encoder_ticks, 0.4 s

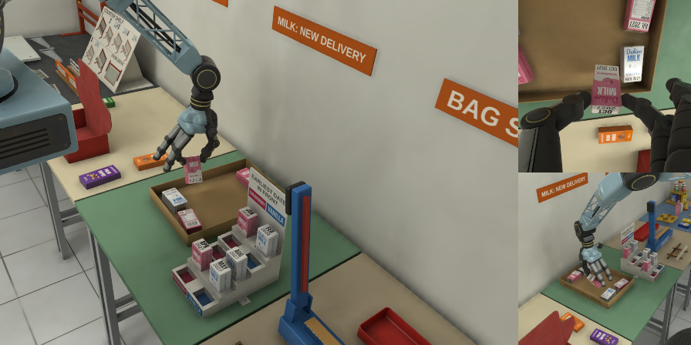R joints -53 85 -44 87 -102 -50 -14, 665 276 142, -10 3 -99, -97 22 11, 42, tips 0 -31 176, 30 98 175, 0 34 178, -30 108 170. Torso joints 892. Camera -39 -698 925, 59 57 -57, 73 -67 8
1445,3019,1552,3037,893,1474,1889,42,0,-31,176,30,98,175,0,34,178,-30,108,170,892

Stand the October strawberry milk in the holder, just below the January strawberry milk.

1483,2968,1591,3147,1009,1515,1811,27,0,-23,174,30,96,176,0,22,175,-30,100,174,892
